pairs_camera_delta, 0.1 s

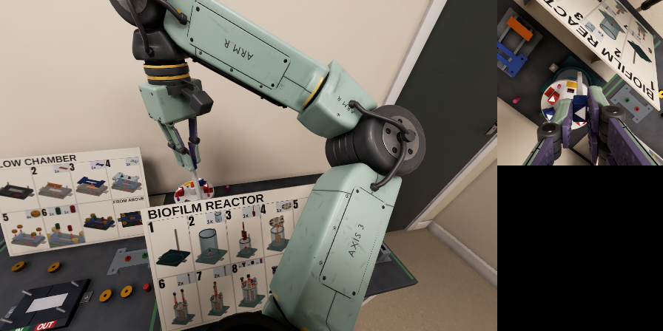R -124 -17 358, 0 80 59, -62 47 -63, 13. Base. Camera 543, 0 -80 -60

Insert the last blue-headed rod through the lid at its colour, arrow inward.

position x=-33 y=+5 z=-6 rotation rx=+0.0 ry=-10.8 rz=-8.0 grip=-13 | base forward=+0 left=+0 turn_left=+0.0
